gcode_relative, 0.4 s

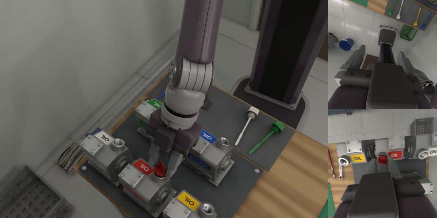R 704 -57 139, 48 -7 -87, -5 -100 5, 35. L 317 151 435, 0 0 -100, 0 -100 0, 94. Camera 901 136 771, -42 -35 -84, -52 85 -10

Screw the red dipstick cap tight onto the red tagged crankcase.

T1 G91 G1 X0.6 Y0.7 Z-0.2 A-11.1 B3.5 C21.3 S35.0
